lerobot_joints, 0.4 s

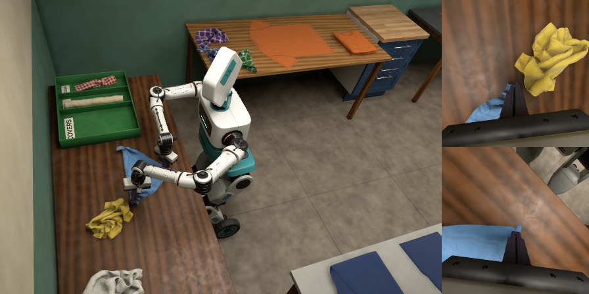R joints 94 -1 -97 90 94 -83 56, 380 81 14, 0 0 -100, -55 83 0, 1. L joints 101 39 -106 79 94 -75 -51, 590 249 43, 17 0 -98, 98 -1 17, 2. Torso joints 264. Base. Camera 686 1254 1606, -31 -59 -74, -93 34 12
{"right_j1.pos": 94.1, "right_j2.pos": -0.8, "right_j3.pos": -97.1, "right_j4.pos": 89.5, "right_j5.pos": 94.2, "right_j6.pos": -82.8, "right_j7.pos": 56.3, "right_grip.pos": 1, "left_j1.pos": 100.7, "left_j2.pos": 38.8, "left_j3.pos": -105.5, "left_j4.pos": 79.2, "left_j5.pos": 93.6, "left_j6.pos": -75.3, "left_j7.pos": -50.7, "left_grip.pos": 2, "t1.pos": 263.8, "forward.pos": 0.0, "left.pos": 0.0, "turn_left.pos": 0.0}

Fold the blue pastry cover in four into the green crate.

{"right_j1.pos": 93.9, "right_j2.pos": -0.8, "right_j3.pos": -97.2, "right_j4.pos": 89.5, "right_j5.pos": 94.1, "right_j6.pos": -82.7, "right_j7.pos": 56.3, "right_grip.pos": 0, "left_j1.pos": 100.7, "left_j2.pos": 38.8, "left_j3.pos": -105.5, "left_j4.pos": 79.1, "left_j5.pos": 93.6, "left_j6.pos": -75.3, "left_j7.pos": -50.8, "left_grip.pos": 0, "t1.pos": 263.6, "forward.pos": 0.0, "left.pos": 0.0, "turn_left.pos": 0.0}
